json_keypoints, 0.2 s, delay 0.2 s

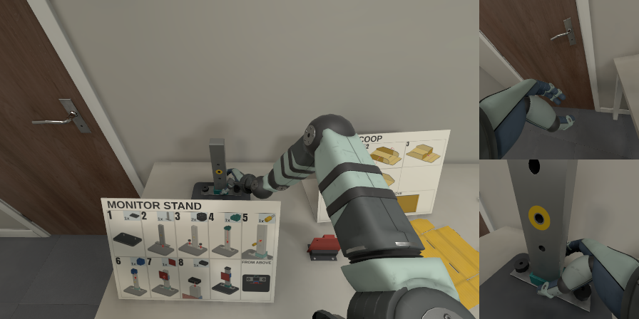R 607 -181 48, 32 64 -70, 90 -44 1, 67, tips 13 -1 105, 20 79 106, 5 79 105, -8 34 54. L 509 383 218, 14 -42 -90, -97 -25 -3, 33, tips 13 -17 104, 20 -61 105, 5 -62 106, -8 -34 55. Base. Head -24 46. Camera 129 -31 692, 63 -29 -72, -41 -91 0
{"right": {"points": [569.5, -257.0, 132.3, 568.2, -161.5, 47.5, 646.7, -199.8, 48.2], "thumb": [13.0, -1.1, 104.6], "index": [20.2, 78.6, 105.6], "middle": [5.2, 79.2, 105.5], "ring": [-8.3, 34.2, 54.1]}, "left": {"points": [492.2, 433.5, 325.2, 483.6, 376.4, 216.8, 534.5, 389.6, 218.6], "thumb": [12.8, -16.5, 104.3], "index": [20.3, -61.2, 105.3], "middle": [4.9, -62.3, 105.6], "ring": [-8.3, -33.9, 55.4]}, "base": [0.0, 0.0, 0.000], "head": [-0.422, 0.798]}

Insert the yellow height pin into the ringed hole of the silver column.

{"right": {"points": [562.3, -293.2, 172.5, 560.0, -197.7, 87.7, 639.2, -235.1, 88.7], "thumb": [13.0, -0.9, 104.6], "index": [20.2, 78.8, 105.6], "middle": [5.2, 79.7, 105.5], "ring": [-8.3, 34.2, 55.0]}, "left": {"points": [518.4, 371.8, 344.1, 503.7, 296.8, 247.9, 555.7, 304.1, 248.6], "thumb": [12.7, -16.7, 104.2], "index": [20.3, -61.9, 105.3], "middle": [4.9, -62.2, 105.6], "ring": [-8.2, -34.0, 55.4]}, "head": [-0.420, 0.798]}
